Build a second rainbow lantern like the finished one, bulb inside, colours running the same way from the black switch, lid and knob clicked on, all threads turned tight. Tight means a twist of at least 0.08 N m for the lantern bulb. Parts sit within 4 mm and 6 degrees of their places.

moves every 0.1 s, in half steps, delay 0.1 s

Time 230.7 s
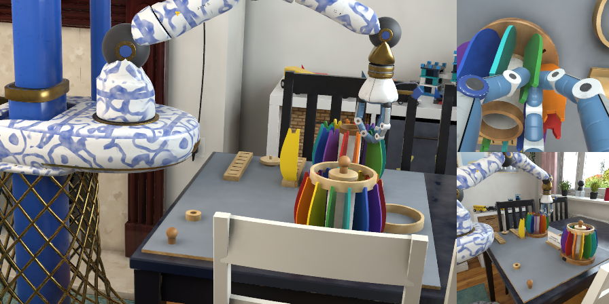C517 R591618682500600500441500420004t500488646i506506645m493506646e515530691

R496492497t500495500i505502500m495503500
R498482498t500493500i507502501m494503500
R500460498i507502502m494502501
R496440499500492500500t500499501i505501502m496501501
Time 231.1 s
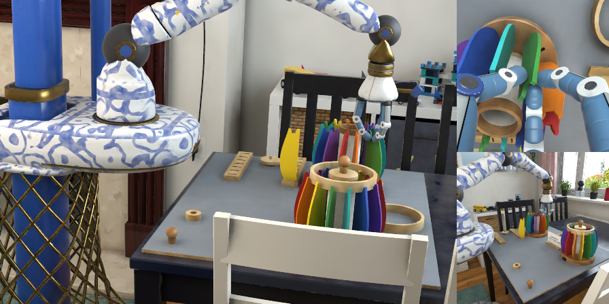C517 R590616682500600500441500420013t500483646i510508645m489508646e514529691

R481436504500462500500t500501500i503501501
R466446510500428500500t500501500m498500500
R459466512500408500500m499500500
R455484514500400500500i501500500
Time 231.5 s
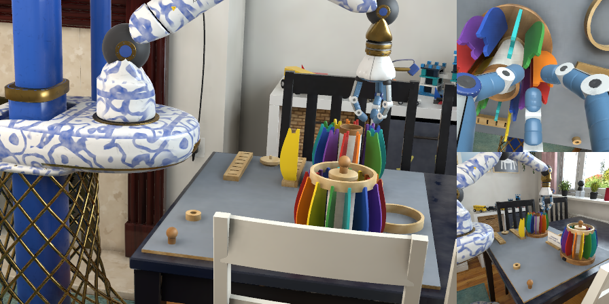C517 R587604683500600500464500407019t500482646i515509646m485509646e509521690

R455494514500398500500
R453498513500398500500e464460477
R453500511500400500500
R455500512500398500500
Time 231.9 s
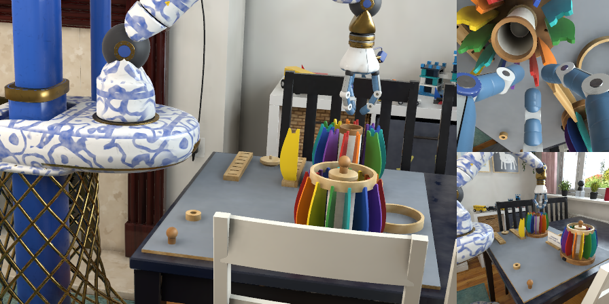C517 R577601685500600500536500407020t500482646i516509647m485509646e501512686

R455502514500398500500
R455504514500400500500
R455506512500400500500
R455508514500398500500
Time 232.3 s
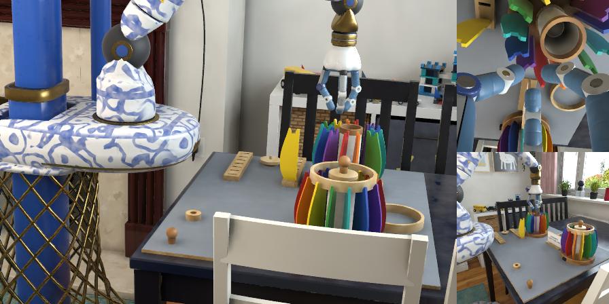C517 R566602688501600500593499464020t500482646i516509647m485509646e492504682

R453512513500398502500
R453512513500398502500
R455514512500398500500
R453514511500398500500
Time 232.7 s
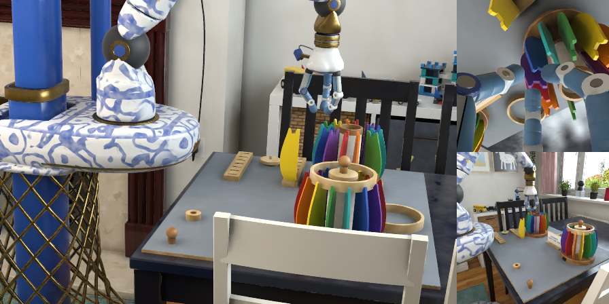C517 R558603691500600500596500528020t500482646i516509647m485509646e488501679

R455514514500398500500
R455516514500400500500
R459518510500412500500
R466516508500426500500
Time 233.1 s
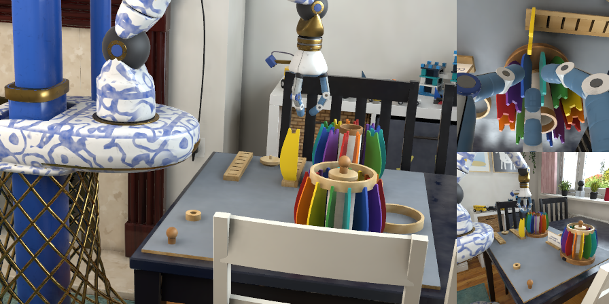C517 R548606694501600500551500586020t500482646i516509647m485509646e483498676

R480512506500456502500
R493506503500484502500
hold
hold
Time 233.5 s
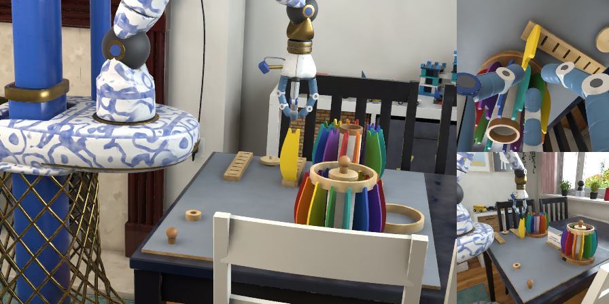C517 R544608695500600500518500598020t500482646i516509647m485509646e481498675

R498518498
R498534498
R498542498
R498542498
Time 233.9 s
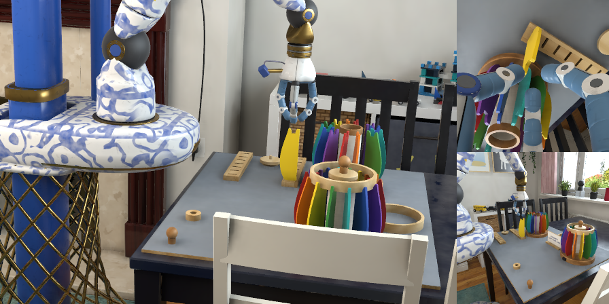C517 R543613694500600500518500598020t500482646i516509647m485509646e484499675

R496542497
R497538495
R498524498
hold
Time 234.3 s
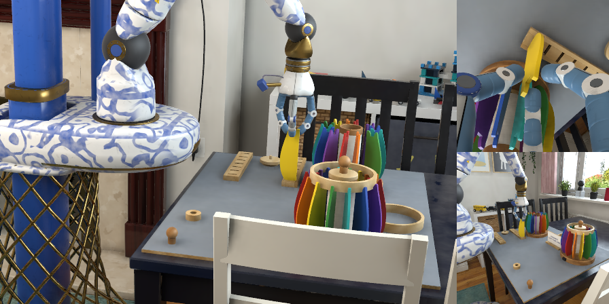C517 R543620694499600500518500598020t500482646i516509647m485509646e488502674

hold
hold
Rt500505500i496498500m504498500
R500502502
Rt500505500i496498500m504498500
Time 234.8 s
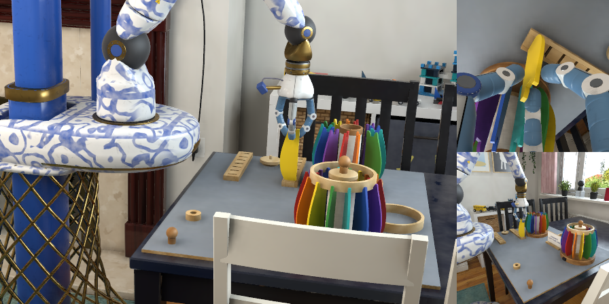C517 R543621694500600500518500598019t500483646i515509647m485509646e488502674

R500502502t500505500i496497500m504498500
R502502502t500505500i496497500m504498500
R501502504t500499500i495497500m504497500
Rt500501499i498499499m501499499
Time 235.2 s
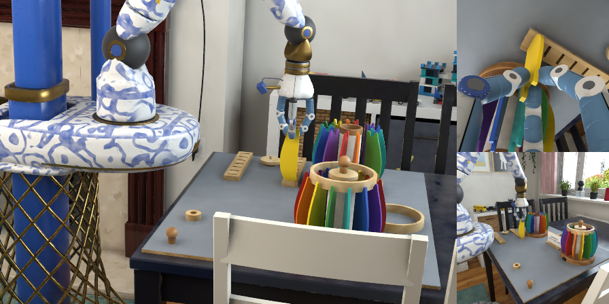C517 R543621694500600500518500598008t500488647i511507647m490507647e488502674

R500504502t500514493i485491490m514491491
Rt500526484i474484477m526484478
R500496502t500532477i468479468m532480468
R500468502i470479470m530480470
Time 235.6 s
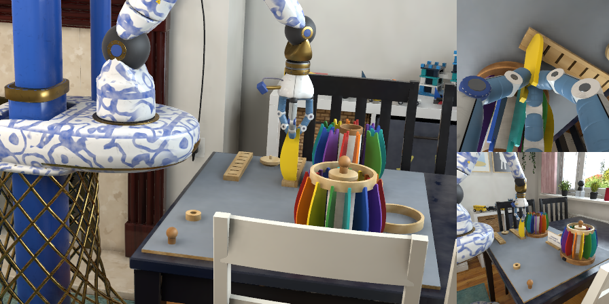C517 R543621695500600500518500598001t500490646i505505645m494505645e489502675

R502436500500502500500t500529479i469480469m530480469
R507404495500518500500
R514386492500536500500
R518380491500556500500
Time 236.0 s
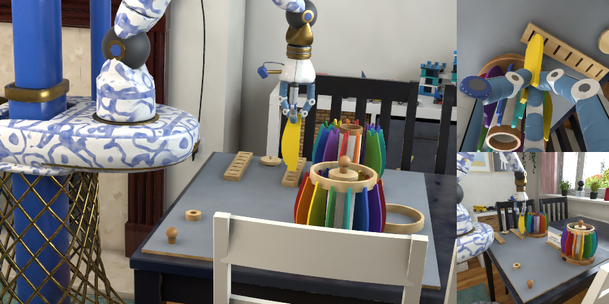C517 R544608695500600500523500597000t500491646i505505644m495505644e481498676

R524388490502572502500
R531412488502588502500
R538436485502600502500
R538458483500606502500
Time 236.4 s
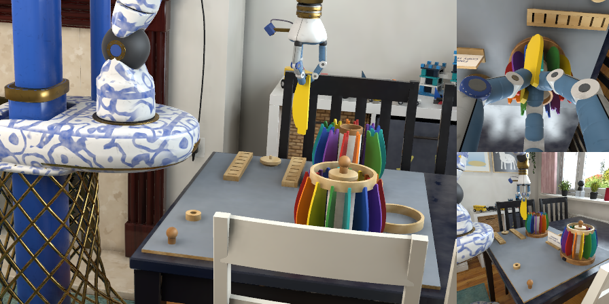C517 R548585693500600500567499574000t500491646i505505644m495505644e474494679

R538472485500606502500
R538482485500608502500
R538488485500606500500
R538494485500606500500
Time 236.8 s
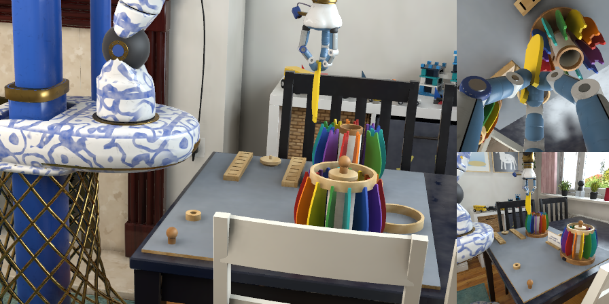C517 R556577689500600500600500505000t500491646i505505644m495505644e478496680

R538496485500606500500
R538500485500606500500
R538502485500606500500
R536504485500606500500
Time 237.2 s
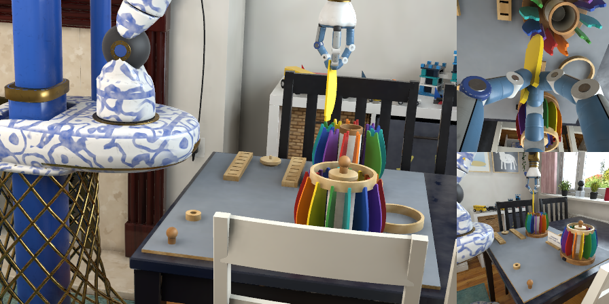C517 R564576686500600500575500434000t500491646i505505644m495505644e485499682

R536504485500606500500e530520502
R538504485500606500500
R538504483500606500500
R536504485500606500500
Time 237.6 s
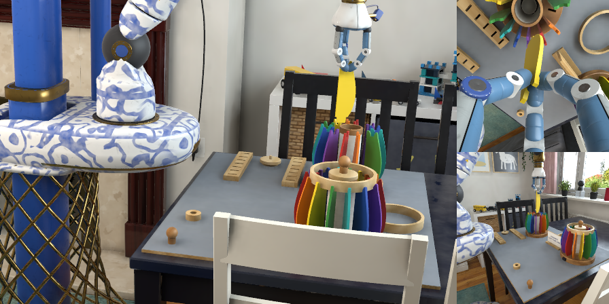C517 R572576683500600500507500400000t500491646i505505644m495505644e492504683

R535504486500606500500
R536506485500606500500
R536512485500600500500
R527522489500576500500
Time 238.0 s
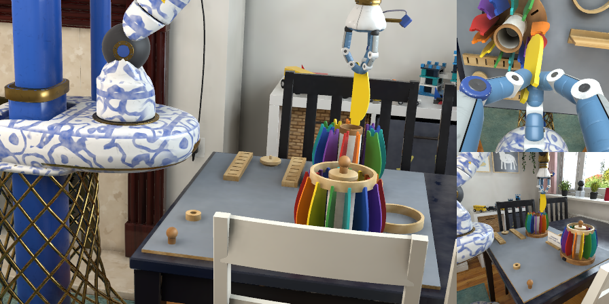C517 R580577680500600501435500424000t500491646i505505644m495505644e499510685

R516538493500550500500
R507562497500524500500
R502584500
R500598500
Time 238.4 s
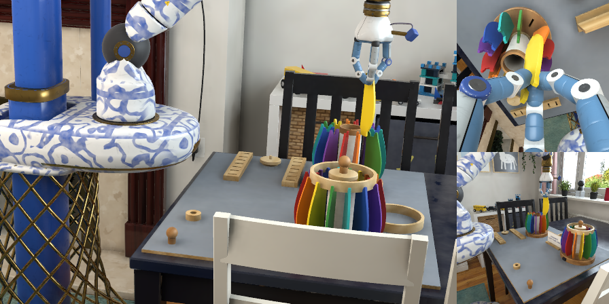C517 R584584678500600501410500456000t500491646i505505644m495505644e504515686

R500602500
R500586500
R500566502
R498538502
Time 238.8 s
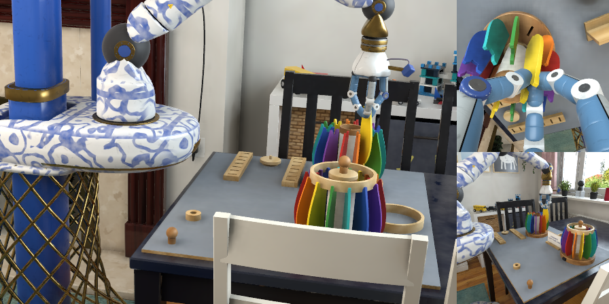C517 R584604678499600501410500455000t500491646i505505644m495505644e507519687

hold
hold
hold
R506516499500502500500
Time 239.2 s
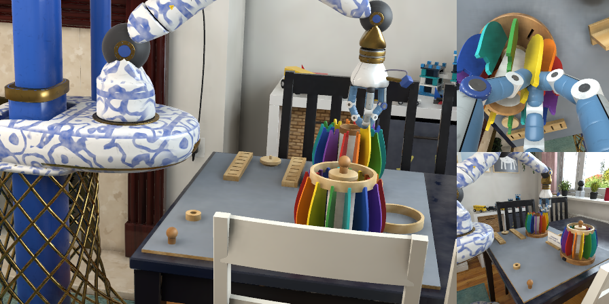C517 R584609678500600501411500455000t500491646i505505644m495505644e508520687

R511530498
R507530497
R502522498
R500518500
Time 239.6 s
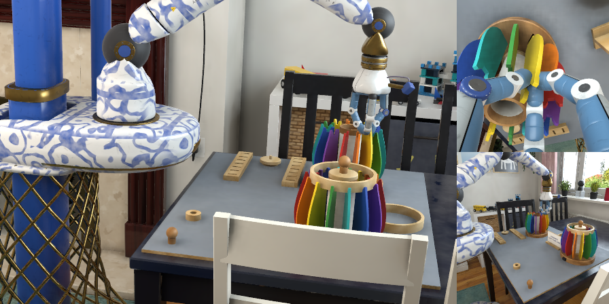C517 R585613678500600501410500456000t500491646i505505644m495505644e510522687

R500518500
R500522500
R498524500
hold
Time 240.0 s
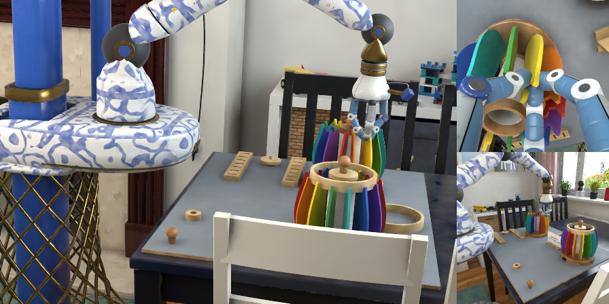C517 R585617678500600501410500456000t500491646i505505644m495505644e511524687

R500506500
R500506500
hold
Rm530480469
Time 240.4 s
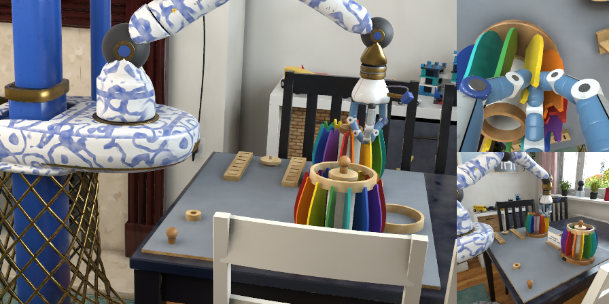C517 R585618678500600501410500456000t500491645i505505644m495505644e511524687

Rt500522485i476484478m524484478
Rt500508496i491494494m509494494
Rt500499500i501500500m499500500
Rt500499500i501501500m499501500
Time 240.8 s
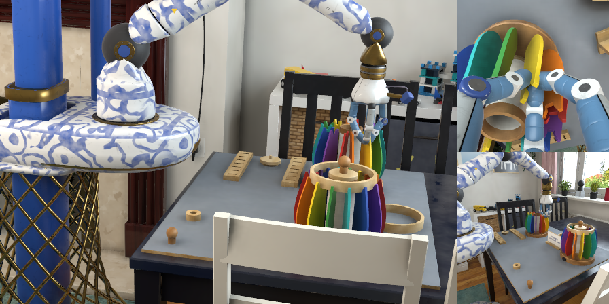C517 R585618678500600501410500456001t500490646i505506644m495505644e511524687

Rt500499500i501501500m499501500
Rt500499499i501501499m498501499
Rt500495499i504502500m495503500
Rt500494500i506502501m491504502
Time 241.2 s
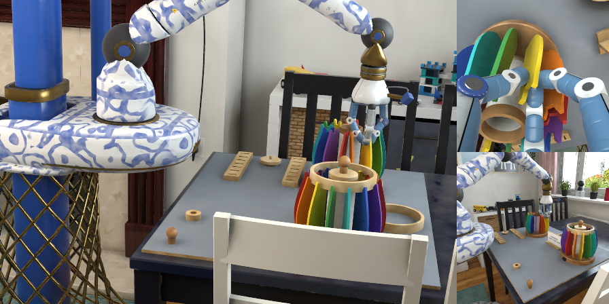C517 R585618678500600501410500456005t500487646i508507645m493506644e511524687

R498498500t500494500i506502501m489505503
R498480502t500498501i505501501m488506504
R498458502m489507504
R498448500i502500501m492506503
